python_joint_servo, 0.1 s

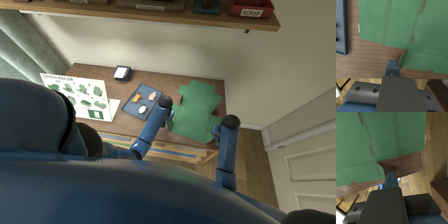R joints -7 0 107 0 -108 7, 429 -173 65, 0 0 -100, -1 -100 0, 0. L joints -9 1 106 0 -108 9, 431 158 64, 0 0 -100, 0 -100 0, 0. Torso joints 765. Base. Camera 91 22 834, 47 17 -87, 33 -94 0
right.servo_j([-0.122, 0.007, 1.872, -0.002, -1.881, 0.127])
right.gripper.move(0.000)
left.servo_j([-0.165, 0.019, 1.856, -0.004, -1.880, 0.160])
left.gripper.move(0.000)
torso.move(0.765)
base.move(0.000, 0.000, 0.000)

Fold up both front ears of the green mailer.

right.servo_j([-0.198, 0.020, 1.884, 0.005, -1.904, 0.207])
left.servo_j([-0.241, 0.035, 1.866, 0.003, -1.904, 0.238])
